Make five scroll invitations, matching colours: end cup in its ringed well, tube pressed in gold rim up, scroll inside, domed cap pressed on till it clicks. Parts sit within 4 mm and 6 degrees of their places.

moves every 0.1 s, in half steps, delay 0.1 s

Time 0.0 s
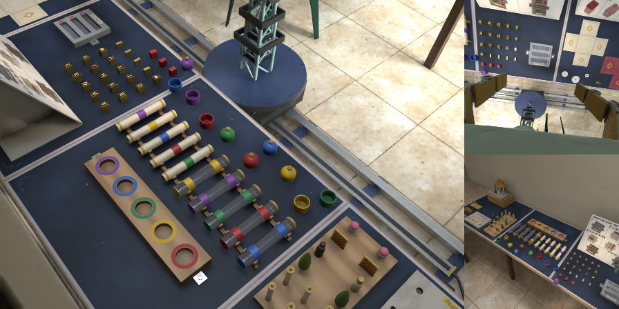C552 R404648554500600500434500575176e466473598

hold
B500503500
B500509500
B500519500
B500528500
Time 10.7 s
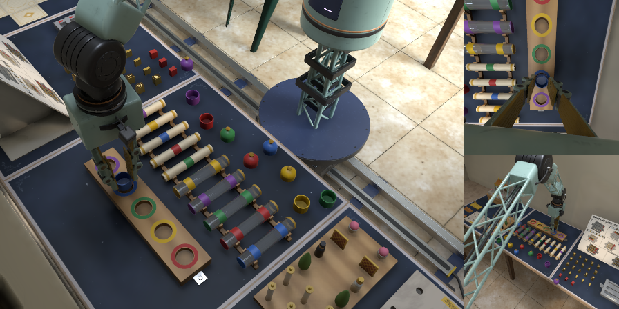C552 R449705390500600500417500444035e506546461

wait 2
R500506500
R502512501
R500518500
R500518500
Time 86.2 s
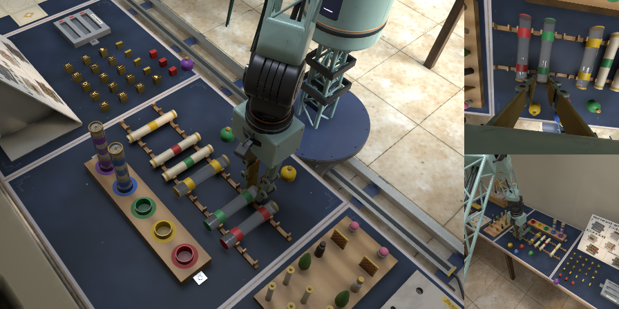C552 R525713390500600500434500575028e548528447

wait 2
R500472500500498500500
R497446501504496501500
R481432506516482508500
R459440509533466515500
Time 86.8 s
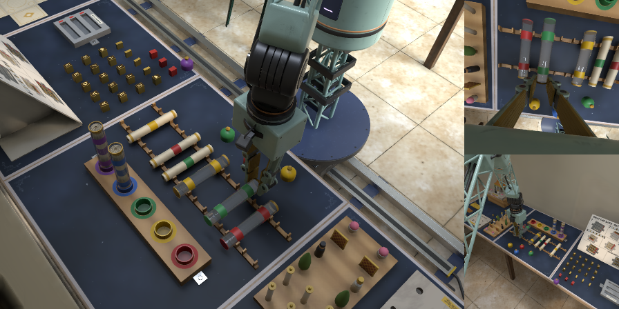C552 R524705391499600502432498573028e549524449

R447448512546458520500
R444456508549454525500
R442464503548452527500
R444466504547452529500
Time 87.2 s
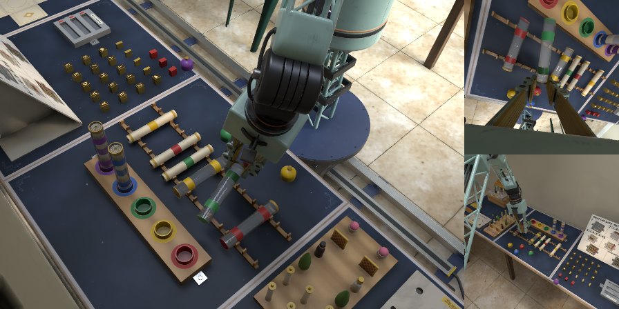C552 R512694393483594528414472543028e553526446

R445468500547454529500
R448470497545454528500
R448470493545452528500
R448470493547450529500
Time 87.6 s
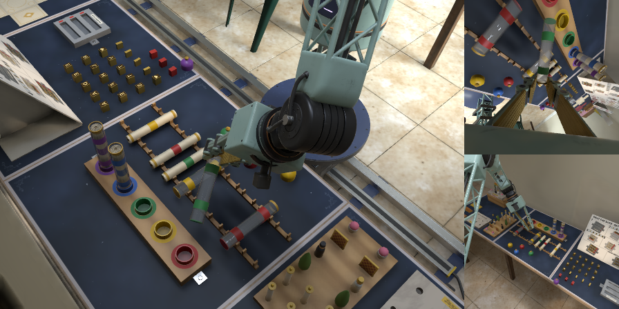C552 R500687392456578545413451500028e560537437

R450470491547450529500
R449472487547450529500
R453472484548450527500
R453474482546450526500
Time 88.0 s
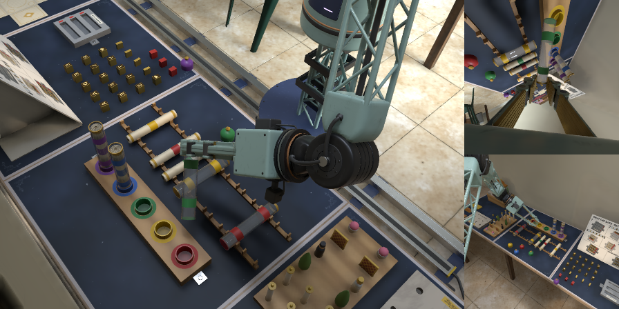C552 R489680390428552546430446453028e567548430

R455478483546448526500
R458480481544448526500
R464484481540454524500
R468488483537458521500
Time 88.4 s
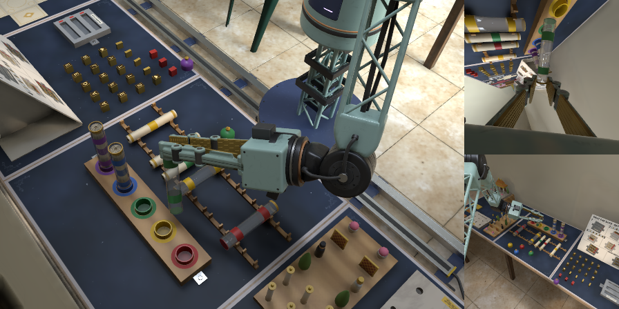C552 R479675386408525528463459417028e570554427

R465490480540458520500
R462492476542454521500
R464498475538456519500
R468504476532462517500
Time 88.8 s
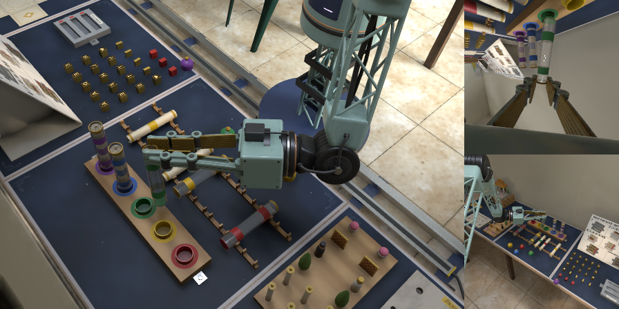C552 R471672382400507502497483401028e567558426

R470510477523474512500
R472514478516482510500
R484510486
hold
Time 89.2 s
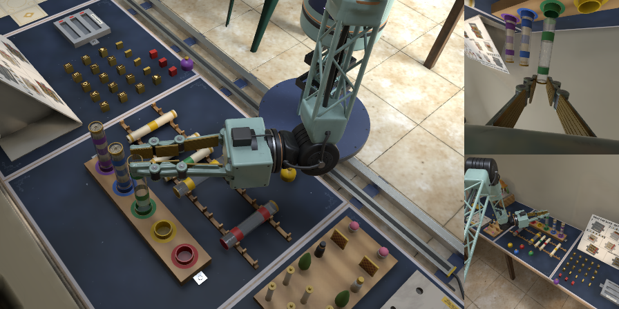C552 R465674377401499486514500401028e560563426

hold
R502508501
R502516501
R502522501
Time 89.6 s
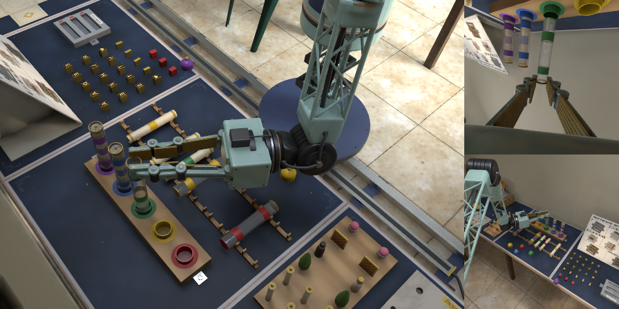C552 R465675377401499485515500401028e559564426

R500524500
R500522500
R500522500
R500520500
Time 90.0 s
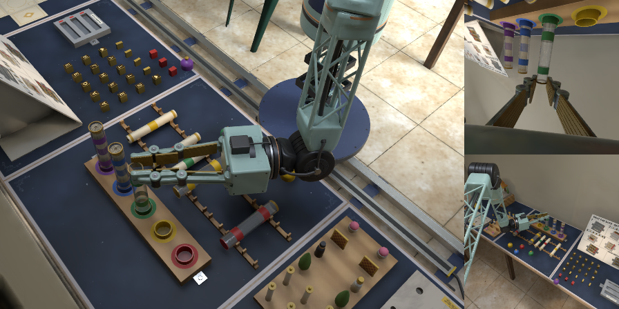C552 R465680377401499485515500401028e559568425

R500516500
R500508500
hold
hold
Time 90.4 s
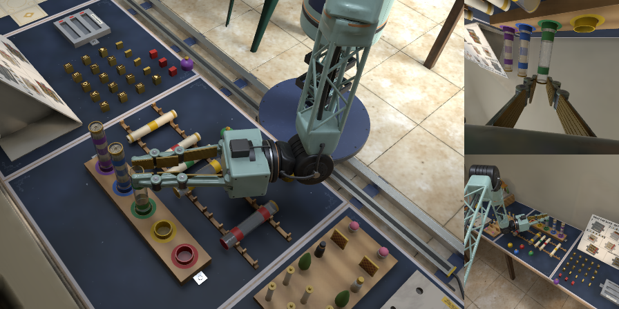C552 R465682377401499485515500401028e558571424

hold
R500504500
R500502500499500497515
R500502500499500497514
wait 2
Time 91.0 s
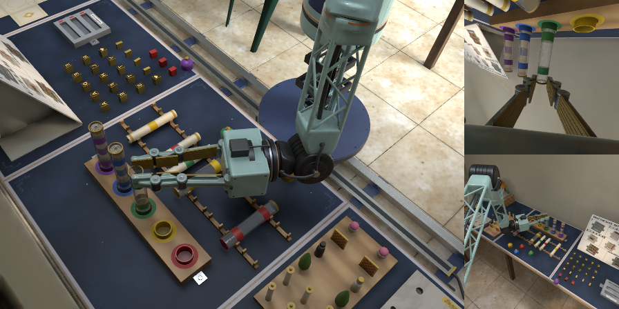C552 R465683377401499485515499401036e558571424

hold
hold
R504498501
R522486503
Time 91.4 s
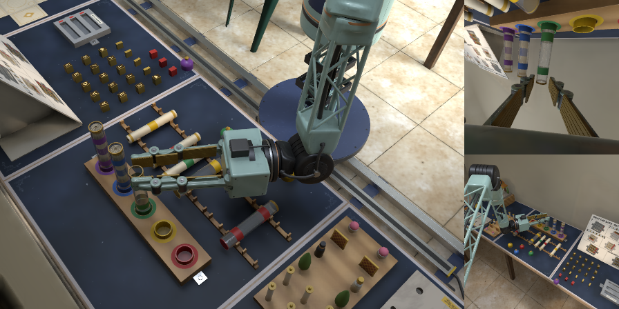C552 R465683377401500485515499401043e559571424

R544474509496504499497
R548476521482520492500
R540490531467536485500
R533502534460546480500
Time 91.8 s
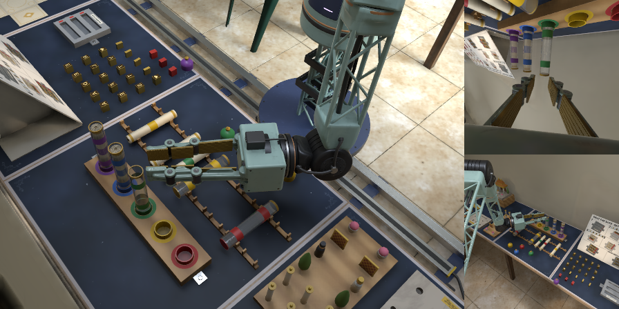C552 R474678380400503493506489401040e565565424

R528506535457550479500
R522510535457550479500
R518512534457548477497
R517510531459546478500
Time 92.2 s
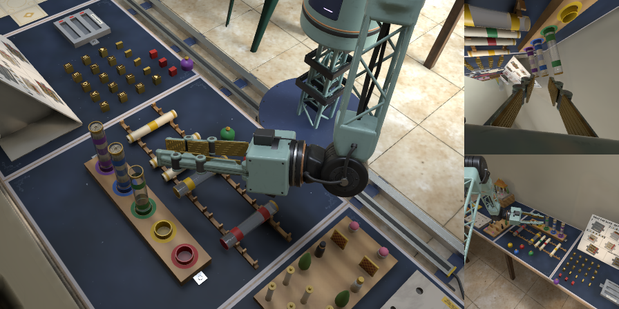C552 R479680388405520523470460413040e571560424

R516510529461544478495
R516514533459546478500
R517516536457548477500
R517516536453548476500
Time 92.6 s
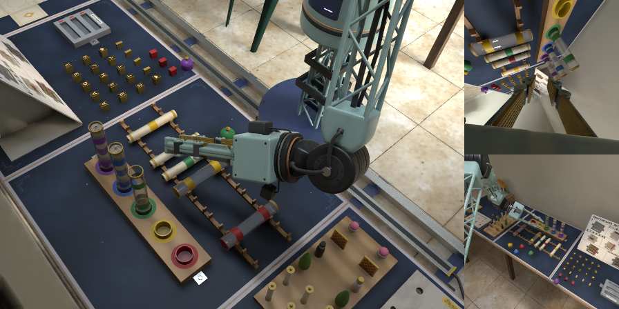C552 R483683395421544543439444444035e567553428

R517518536453548476500
R521518539454550474500
R521520537452550473500
R519520536452550473500
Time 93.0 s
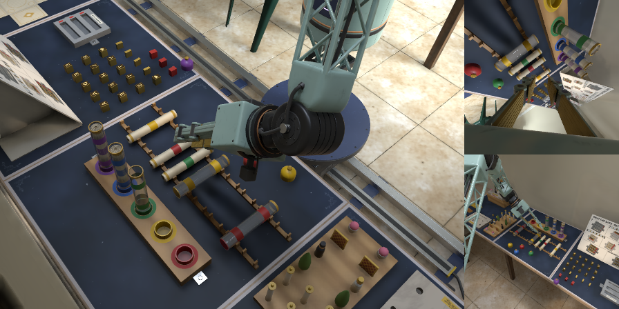C552 R487687403446570546418444489035e558540436

R521522539454550474500
R519524536456546474500
R519524536456544474500
R519528536454544474500
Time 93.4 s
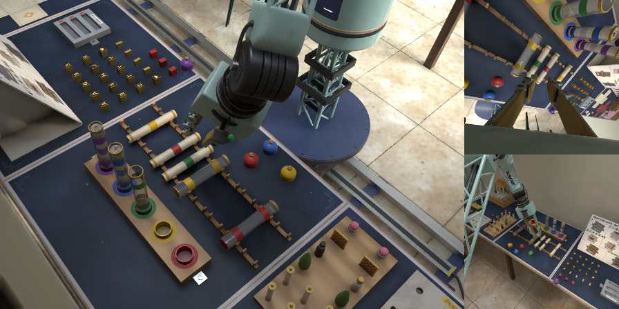C552 R492692411472590534415460534035e547525449

R519532538455546472500
R518536534458542475500
R514540528465536480500
R508542520474526485500
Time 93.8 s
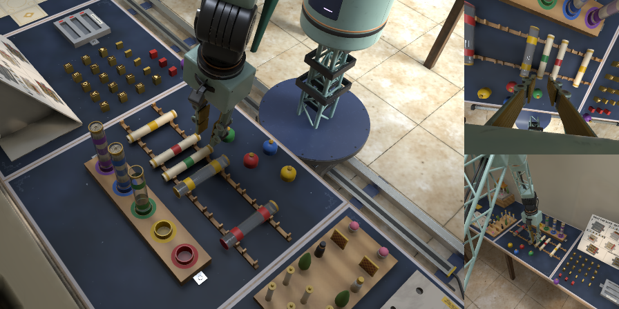C552 R496700419493599510427488568035e535515462

R502538513485514489500
R502524507494506494500
R499508502497502497500
hold
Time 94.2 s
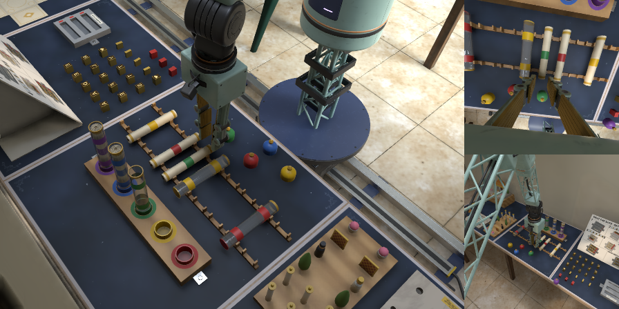C552 R497706421499600500434499575035e528517465

hold
R503518499
R503534499
R500540500
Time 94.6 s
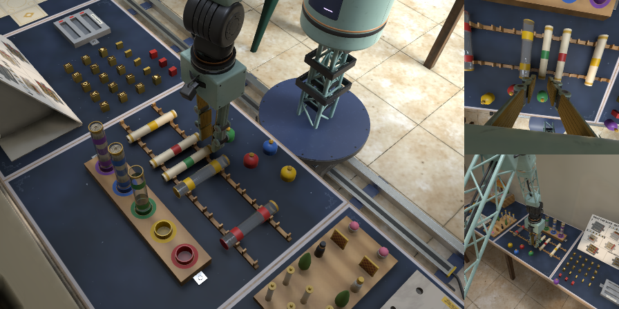C552 R497709421500600500434500575035e527517465

R500530500
R500516500
hold
hold
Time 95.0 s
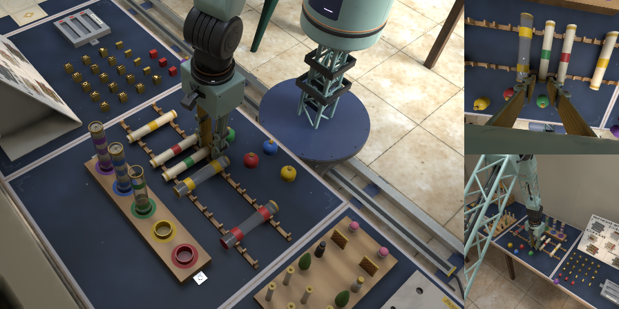C552 R497714421500600500434500575035e525523462

R500498500500502500476
hold
hold
hold
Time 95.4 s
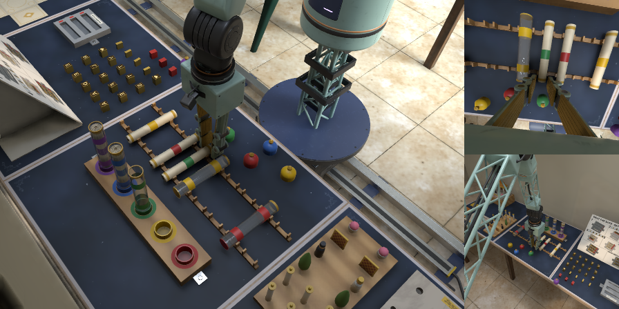C552 R497714421500600500434500575027e525523462

hold
hold
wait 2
R500472500500498500500
R498444499504496501500
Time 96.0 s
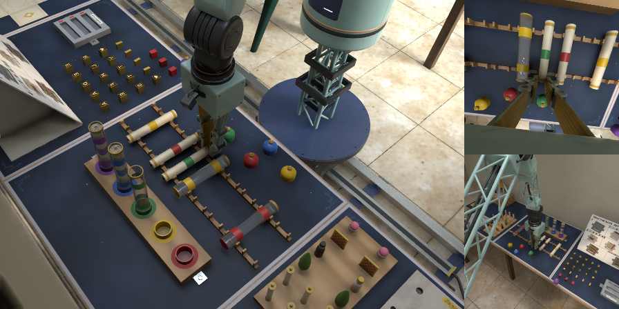C552 R497714421500600500434500575020e525523462

R492428499515484505500
R482432496528472512500
R477432494538464517500
R474428491545458522500
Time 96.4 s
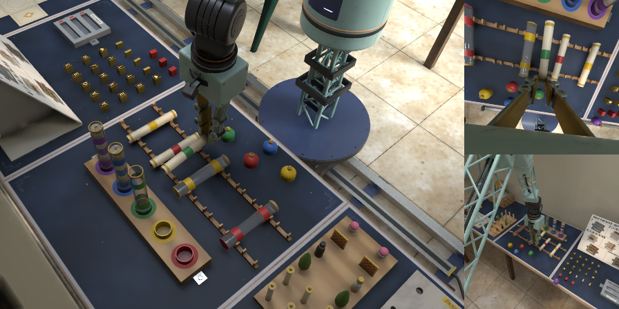C552 R496700421496600508426491566020e531515465

R470432488549454525500
R469438485548454527500
R470440481547454529500
R472440478548454527500
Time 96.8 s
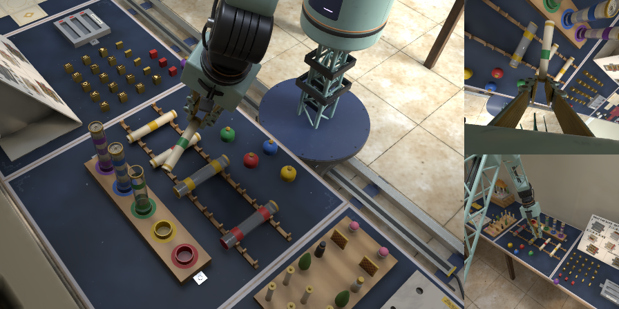C552 R490685419476591533412465532020e542516457

R473442474548452527500
R472440469547450529500
R476440466547450529500
R475440462549450529500
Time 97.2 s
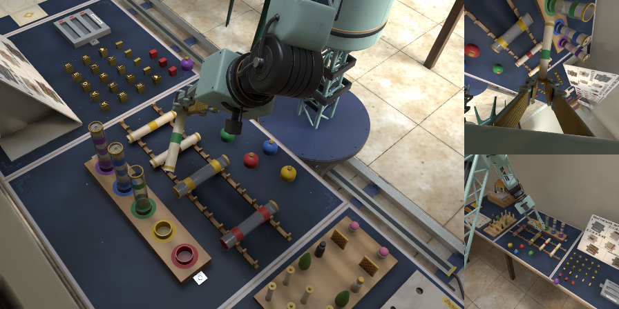C552 R483672414448571546416447486020e554523447

R476442460549450529500
R478444459548450527500
R479448455548448527500
R481448451548448527500
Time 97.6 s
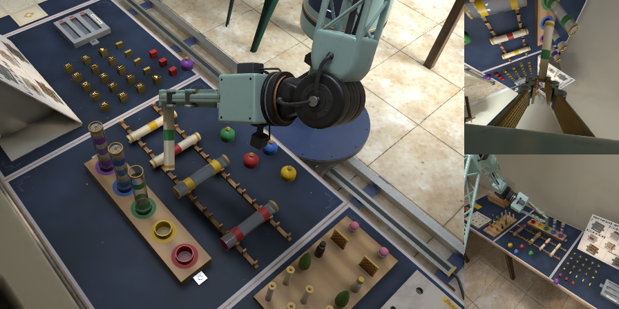C552 R478659405421544542439448440020e564529440

R485454451544450526500
R488460454540454524500
R486464453541454522500
R485464446543452523500
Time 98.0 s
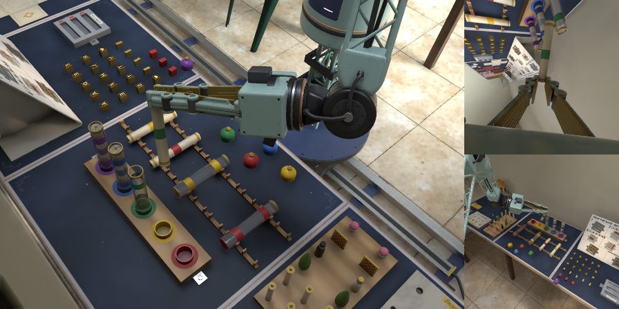C552 R475648395404519521474466410020e569532438

R481470443541454522500
R476480439538458519500
R470492445526468515500
R467504459
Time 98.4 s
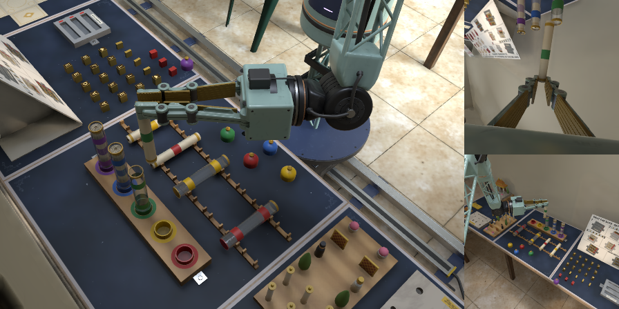C552 R470642383400502492508494400020e566533438

R475508475503492503500
R487506489
hold
hold
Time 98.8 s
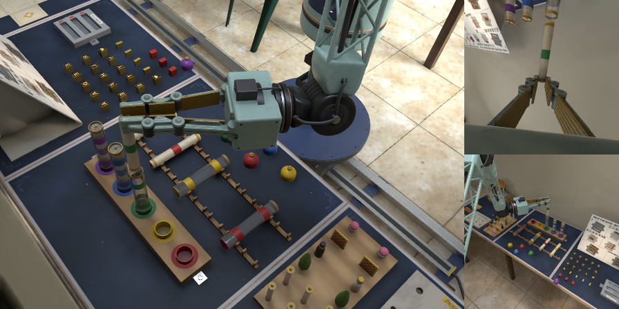C552 R465642377401499485515500401020e562536437

R500508500
R502516501
R502526501498500499500
R500534500
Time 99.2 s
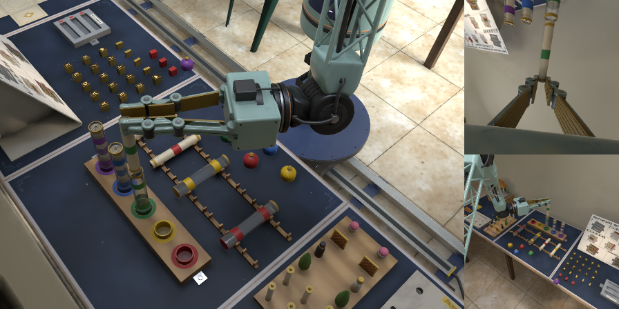C552 R465644377401500485515500401020e562537436

R498540499500500500500
R500544500
R502546501
R500552500
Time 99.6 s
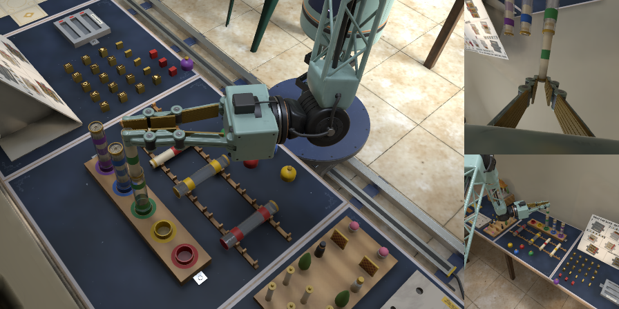C552 R465652377401499485515499401020e561544433

R500558500
R500564500
R500566500
R500564500
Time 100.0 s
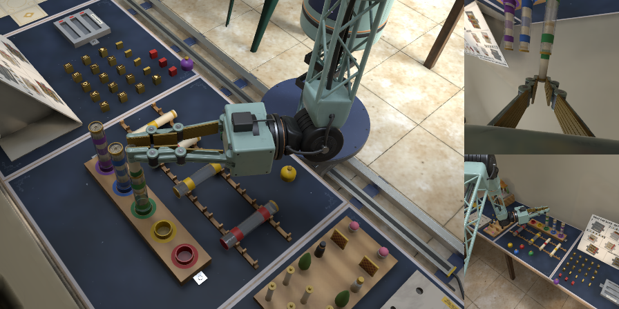C552 R465665377401499485515499401020e560555429

R500550500
R502536501
R499520502
R500506500
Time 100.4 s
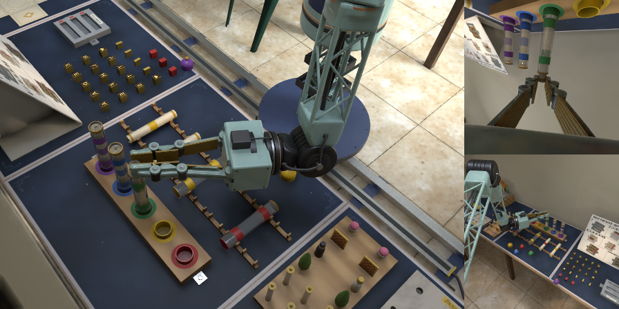C552 R465677377401499485515499401020e559566426

hold
hold
hold
hold
